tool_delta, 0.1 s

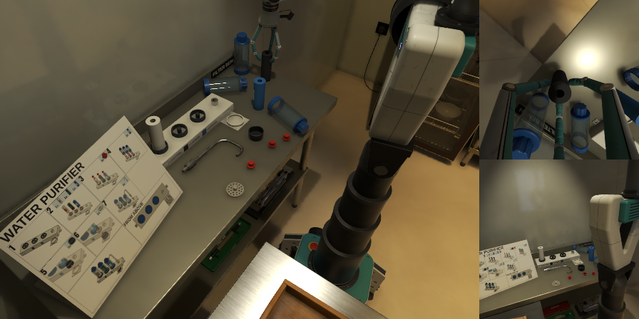R 114 778 1273, 0 100 0, -39 0 -92, 42, tips 0 -26 200, 25 14 200, -23 14 200. Base. Camera 884, 0 74 67, 100 0 0

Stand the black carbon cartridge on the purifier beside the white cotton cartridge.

R500500500500500500482t500511496i486492496m514491495 B500500500
